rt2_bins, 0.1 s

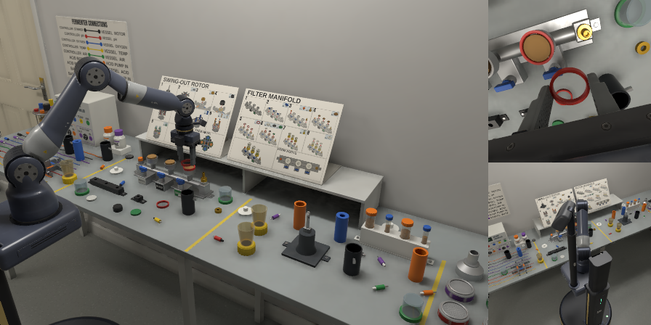R 551 -251 165, 0 0 -100, 0 -100 0, 48. Base. Camera -569 -1233 853, 76 49 -43, 54 -84 -1

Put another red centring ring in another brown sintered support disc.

0 128 128 128 128 128 128 167 131 146 128
